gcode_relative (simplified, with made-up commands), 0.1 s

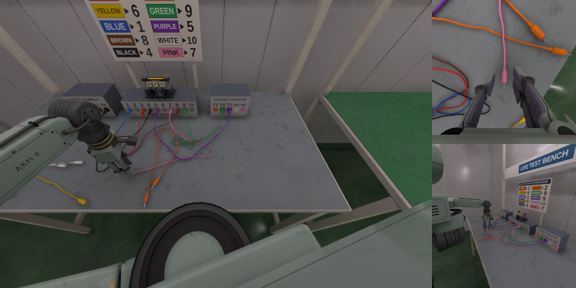R 577 206 54, 0 0 -100, -100 2 0, 36. Base. Head -18 52. Camera 227 -23 523, 59 -19 -79, -31 -95 0

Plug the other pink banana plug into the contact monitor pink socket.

G91 G1 X-0.2 Y-0.2 Z-8.7 A-0.3 B-0.2 C-0.4 S26.8
